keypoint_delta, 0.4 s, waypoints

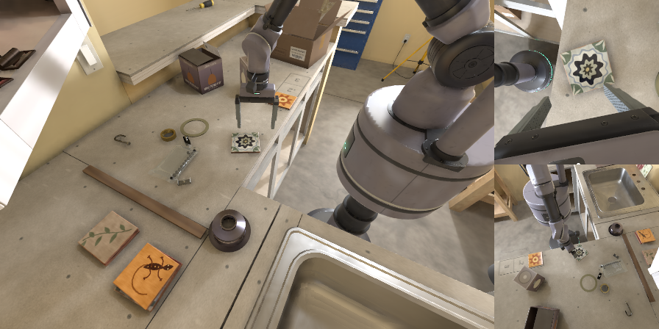R 33 500 619, 0 100 -10, -100 0 5, 110. Camera 1472, 0 76 65, 100 0 0

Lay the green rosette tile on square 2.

R462510443502501532502501514
